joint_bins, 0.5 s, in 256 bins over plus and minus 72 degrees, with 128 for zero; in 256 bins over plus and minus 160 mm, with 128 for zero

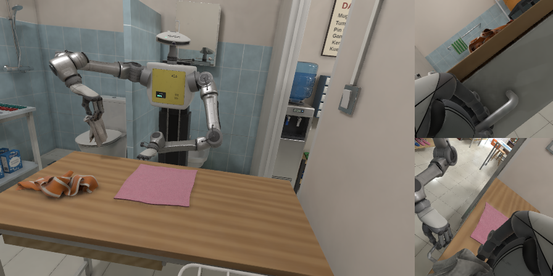R joints 80 65 -66 97 121 -66 -45, 642 -195 1028, 0 0 -100, 0 100 0, 8, tips 17 41 133, 25 64 135, 6 65 135, -11 59 131. L joints 33 23 -82 99 -32 -77 95, 559 -18 720, 47 -4 -88, -88 8 -47, 0, tips 19 -48 129, 24 -61 132, 6 -63 132, -11 -67 131. Torso joints 686. Base. Camera 1542 387 1322, -94 -7 -34, -11 99 10

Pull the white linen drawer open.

128 128 128 128 128 128 128 0 128 128 128 128 128 128 128 128 128 128 128 128 128 128 129 127 129 129 128 0 129 121 126 127 132 127 128 133 127 128 133 128 128 128 128 128
